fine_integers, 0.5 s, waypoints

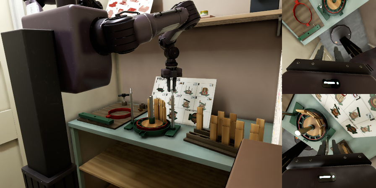R 584 -156 244, 3 3 -100, 72 -69 0, 20. L 332 138 480, 0 0 -100, -63 -78 0, 34. Base. Camera -444 -628 495, 81 54 -23, 54 -84 -5
58364,-15583,24350,-28708,-12252,-636,1985,33177,13845,47967,29598,-10466,32,3410,0,0,0

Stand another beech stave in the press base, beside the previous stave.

58365,-25048,24096,-25437,-15292,-3668,1985,33202,13617,47979,29623,-10472,12,3410,7,7,3
